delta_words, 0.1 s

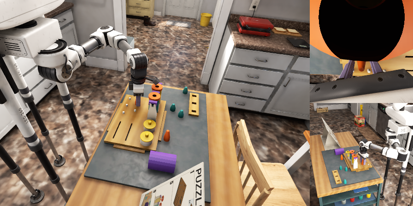R -43 616 721, 0 100 0, 9 0 -100, 42. Base. Camera 672, 4 66 75, 100 -7 0

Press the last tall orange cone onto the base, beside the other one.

R up 46
